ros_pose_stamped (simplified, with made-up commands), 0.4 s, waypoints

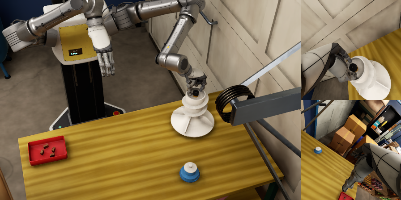R 614 12 528, 0 0 -100, 100 0 0, 104, tips 9 -10 133, 25 112 135, 7 113 135, -11 113 131. L 583 432 221, 0 0 -100, 20 -98 0, 24, tips 14 -23 134, 16 -79 135, 7 -47 80, -11 -43 71. Base. Camera 1824 -238 1544, -67 24 -70, 33 95 1
right_pose: {position: {x: 0.6143, y: 0.0117, z: 0.5275}, orientation: {x: -0.707, y: -0.707, z: 0.001, w: 0.000}}
right_gripper: {position: 0.1037}
right_thumb: {thumb_x: 0.0088, thumb_y: -0.0100, thumb_z: 0.1331}
right_index: {index_x: 0.0249, index_y: 0.1122, index_z: 0.1349}
right_middle: {middle_x: 0.0065, middle_y: 0.1127, middle_z: 0.1353}
right_ring: {ring_x: -0.0114, ring_y: 0.1131, ring_z: 0.1313}
left_pose: {position: {x: 0.5828, y: 0.4322, z: 0.2209}, orientation: {x: 0.995, y: 0.102, z: 0.001, w: 0.001}}
left_gripper: {position: 0.0243}
left_thumb: {thumb_x: 0.0140, thumb_y: -0.0229, thumb_z: 0.1339}
left_index: {index_x: 0.0162, index_y: -0.0794, index_z: 0.1351}
left_middle: {middle_x: 0.0069, middle_y: -0.0474, middle_z: 0.0803}
left_ring: {ring_x: -0.0107, ring_y: -0.0434, ring_z: 0.0708}
base: {forward: 0.0000, left: 0.0000, turn_left: 0.000}

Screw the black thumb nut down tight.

right_pose: {position: {x: 0.6144, y: 0.0117, z: 0.5275}, orientation: {x: -0.707, y: -0.707, z: 0.001, w: 0.001}}
left_pose: {position: {x: 0.5826, y: 0.4317, z: 0.2182}, orientation: {x: 0.998, y: 0.065, z: -0.003, w: -0.002}}
left_gripper: {position: 0.0199}
left_thumb: {thumb_x: 0.0145, thumb_y: -0.0264, thumb_z: 0.1339}
left_index: {index_x: 0.0161, index_y: -0.0759, index_z: 0.1351}
left_middle: {middle_x: 0.0067, middle_y: -0.0474, middle_z: 0.0800}
left_ring: {ring_x: -0.0107, ring_y: -0.0434, ring_z: 0.0707}
base: {forward: -0.0001, left: 0.0000, turn_left: 0.000}
